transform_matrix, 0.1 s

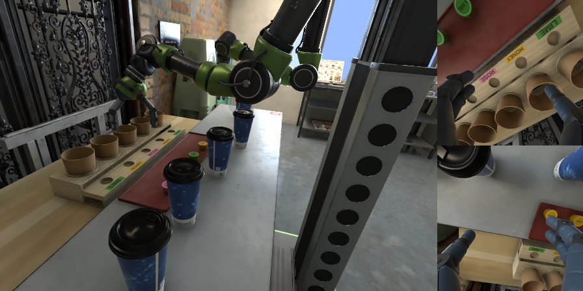R 419 -316 196, 0 1 -100, -29 96 0, 106, tips 0 -62 146, 12 61 147, -12 61 147. L 596 136 161, 1 -1 -100, 70 72 0, 106, tips 0 62 145, 12 -61 147, -12 -61 147. Base. Camera 166 746 438, 20 -88 -43, -96 -26 7
right matrix: -0.957 -0.289 0.005 0.419 -0.289 0.957 0.007 -0.316 -0.007 0.005 -1.000 0.196; gripper: 0.106; thumb: 0.000 -0.062 0.146; index: 0.012 0.061 0.147; middle: -0.012 0.061 0.147
left matrix: -0.715 0.699 0.006 0.596 0.699 0.715 -0.006 0.136 -0.008 0.000 -1.000 0.161; gripper: 0.106; thumb: 0.000 0.062 0.145; index: 0.012 -0.061 0.147; middle: -0.012 -0.061 0.147
base: 0.000 0.000 0.000

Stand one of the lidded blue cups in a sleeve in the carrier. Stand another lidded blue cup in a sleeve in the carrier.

right matrix: -0.977 -0.213 0.004 0.392 -0.214 0.977 -0.002 -0.341 -0.004 -0.003 -1.000 0.198; thumb: 0.000 -0.062 0.145
left matrix: -0.816 0.578 -0.003 0.537 0.578 0.816 -0.005 0.183 -0.001 -0.006 -1.000 0.177; index: 0.012 -0.060 0.147
